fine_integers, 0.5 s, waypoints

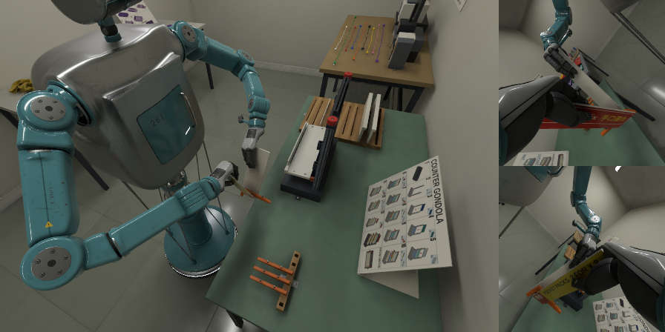R 341 -21 1000, 11 45 -89, 2 89 45, 0, tips 16 37 124, 24 52 125, 7 51 125. L 357 102 959, 23 -26 -94, -5 96 -28, 0, tips 15 -38 125, 24 -52 126, 7 -54 125. Base. Camera 625 -427 1600, -32 59 -74, 91 42 -5
34088,-2059,99965,656,29586,7048,1,1576,3673,12405,2385,5216,12524,664,5133,12510,35702,10222,95889,-1250,28934,-4004,0,1518,-3839,12457,2369,-5239,12597,723,-5361,12513,0,0,0

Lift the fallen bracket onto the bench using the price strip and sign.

34072,-1950,99989,643,29555,7187,0,1756,5554,11629,2328,4786,12373,538,4535,12209,35712,10174,95906,-1253,28926,-4102,0,1869,-6043,11555,2174,-4323,12163,582,-4486,12034,2206,0,0
